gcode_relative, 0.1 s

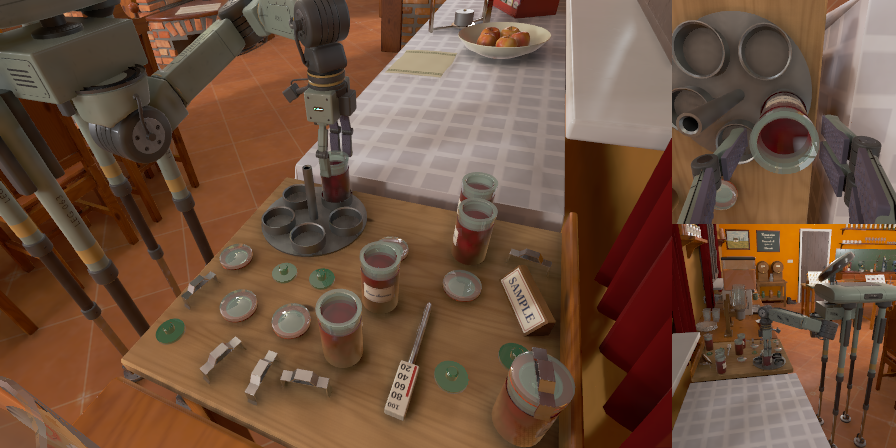R 599 126 110, 0 0 -100, -2 100 0, 69. Base. Camera 888 -457 504, -34 67 -66, 91 40 -7

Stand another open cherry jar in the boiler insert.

G91 G1 X2.2 Y0.5 Z13.1 A0.0 B0.0 C-0.6 S78.5
